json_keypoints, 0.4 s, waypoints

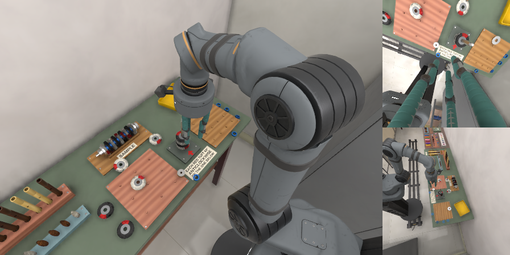R 472 -43 214, 1 -1 -100, 92 -39 1, 38. Base. Camera 252 240 726, 37 -47 -80, -77 -64 2
{"arm": {"points": [471.5, -42.4, 333.9, 445.7, -31.6, 213.6, 499.3, -54.6, 214.2]}, "base": [0.0, 0.0, 0.000]}

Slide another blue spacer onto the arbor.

{"arm": {"points": [425.4, -17.7, 253.9, 398.3, -5.9, 134.0, 451.8, -29.5, 133.8]}, "base": [0.0, 0.6, 0.000]}
